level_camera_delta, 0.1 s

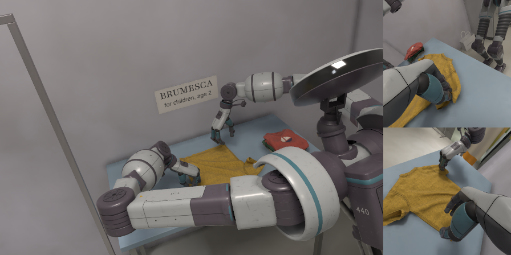R 60 917 1334, 22 97 12, -84 25 -47, 45, tips 21 25 153, 30 91 155, 6 91 154. L -137 1000 1066, -1 100 -1, -99 -1 -13, 0, tips 21 -47 154, 29 -63 155, 6 -61 153. Base. Camera 1030, -7 53 85, 99 13 0

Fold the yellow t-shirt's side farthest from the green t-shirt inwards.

R463503508500503504501t500500500i500500500m500501500 L500500500t505463484i499525489m501508495 B500500500
